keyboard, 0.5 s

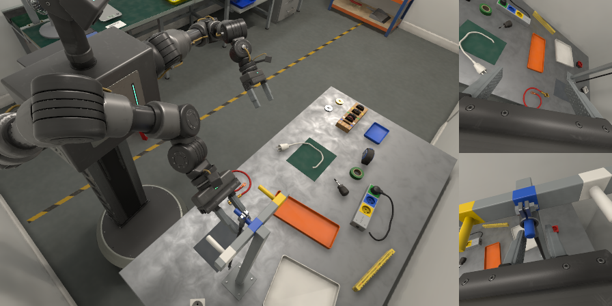R 75 645 266, 63 51 -59, -68 0 -73, 34. L 193 747 808, 49 59 -64, -55 -36 -75, 110. Base. Camera 1087, 6 80 59, 100 -8 0

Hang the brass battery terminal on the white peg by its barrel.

R> a28 f39 w57 i13 e4 l1
